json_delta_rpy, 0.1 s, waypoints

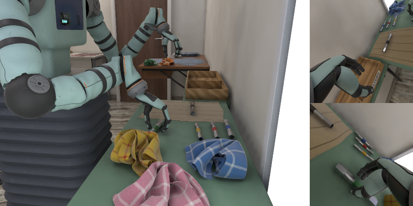R 386 -123 17, 0 0 -100, 98 -20 0, 31, tips 13 18 105, 18 61 106, 3 61 105. L 394 347 193, 0 0 -100, -90 43 0, 39, tips 13 -13 104, 18 -66 105, 4 -65 105. Base. Camera 482 -786 297, -14 95 -29, 99 14 -1

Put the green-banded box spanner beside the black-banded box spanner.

{"right": {"position": {"x": -0.1, "y": 0.5, "z": -2.9}, "rotation": {"roll": 0.1, "pitch": 0.0, "yaw": 0.1}, "grip": 0.39, "thumb": {"thumb_x": -0.1, "thumb_y": 0.1, "thumb_z": 0.0}, "middle": {"middle_x": 0.9, "middle_y": 0.1, "middle_z": 0.0}}, "left": {"position": {"x": -0.2, "y": 0.7, "z": -0.2}, "rotation": {"roll": 0.1, "pitch": 0.0, "yaw": 0.1}, "thumb": {"thumb_x": 0.2, "thumb_y": -0.3, "thumb_z": 0.2}, "index": {"index_x": -0.1, "index_y": 0.5, "index_z": 0.1}, "middle": {"middle_x": 0.0, "middle_y": 0.2, "middle_z": 0.2}}, "base": {"forward": 0.1, "left": -0.1, "turn_left": 0.0}}
